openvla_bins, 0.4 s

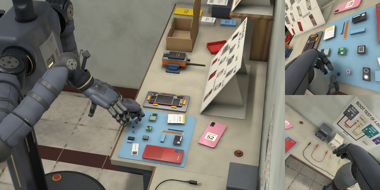R -108 67 1511, 4 79 61, 97 12 -21, 96, tips 15 -12 123, 21 106 124, 4 106 125, -13 107 122, -28 104 102. L -41 120 2012, 4 79 62, -92 26 -28, 4, tips 17 -33 107, 18 -61 108, 6 -43 74, -10 -40 66, -22 -39 60. Base. Camera 1339, -4 -79 -61

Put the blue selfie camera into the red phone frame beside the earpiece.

128 128 128 128 128 128 255 128 128 128 128 128 128 128 128 128 128 128 128 128 128 128 130 141 132 126 127 129 11 128 128 128 128 128 128 128 128 128 128 128 128 128 128 128 128 128 128
